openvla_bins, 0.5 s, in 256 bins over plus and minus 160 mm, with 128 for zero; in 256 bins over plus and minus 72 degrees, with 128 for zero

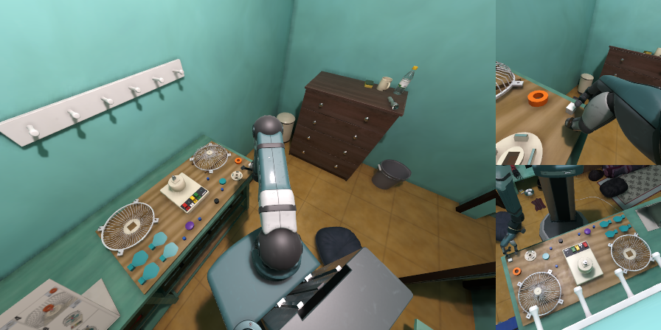R 18 7 1087, -40 25 88, 46 -78 43, 17, tips 15 25 125, 15 69 125, 7 44 74. Base. Camera 1666, 0 -64 -77

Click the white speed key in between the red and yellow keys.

130 130 125 126 120 157 46 128 128 128 128 128 128 128 128 128 128 128 128
